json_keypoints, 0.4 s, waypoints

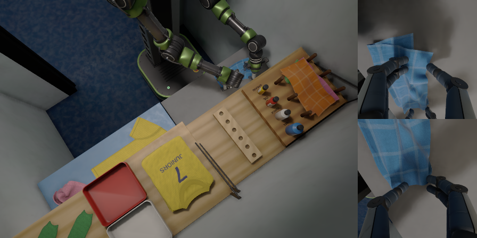R 450 70 8, 5 1 -100, 99 -14 5, 37, tips 0 -27 146, 12 26 147, -12 26 147. L 487 244 8, -1 0 -100, 94 -34 -1, 36, tips 0 27 145, 12 -26 147, -12 -26 147. Base. Camera 700 -405 1376, -16 10 -98, 57 82 0
{"right": {"points": [444.8, 69.7, 127.6, 422.4, 74.2, 6.5, 478.4, 66.4, 9.0], "thumb": [0.0, -27.3, 145.8], "index": [11.5, 26.5, 146.9], "middle": [-11.5, 26.4, 146.6]}, "left": {"points": [488.4, 243.6, 127.9, 513.8, 234.3, 7.7, 460.8, 253.2, 8.2], "thumb": [0.0, 27.4, 145.4], "index": [11.5, -26.0, 146.8], "middle": [-11.5, -25.9, 146.7]}, "base": [0.0, 0.0, 0.000]}

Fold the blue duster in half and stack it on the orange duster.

{"right": {"points": [448.7, 71.1, 117.7, 422.7, 74.3, -2.8, 479.0, 66.5, -1.8], "thumb": [0.0, -27.3, 145.7], "index": [11.5, 26.6, 146.8], "middle": [-11.5, 26.5, 146.6]}, "left": {"points": [488.0, 242.8, 116.8, 514.0, 233.5, -3.3, 460.6, 252.7, -3.0], "thumb": [0.0, 27.6, 145.3], "index": [11.5, -26.1, 146.8], "middle": [-11.5, -26.3, 146.8]}}
